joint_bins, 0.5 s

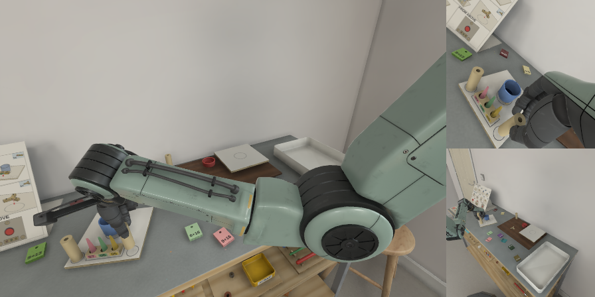R joints -54 24 80 -28 -78 49, 515 470 106, 1 0 -100, 100 8 1, 17, tips 19 36 149, 31 73 150, 8 71 150, -14 52 68. Torso joints 785. Base. Camera 77 376 500, 81 -36 -46, -43 -90 -5

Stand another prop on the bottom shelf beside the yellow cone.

129 126 118 128 139 134 3 128 128 128 128 128 128 128 128 128 128 128 128 128 128 128 128
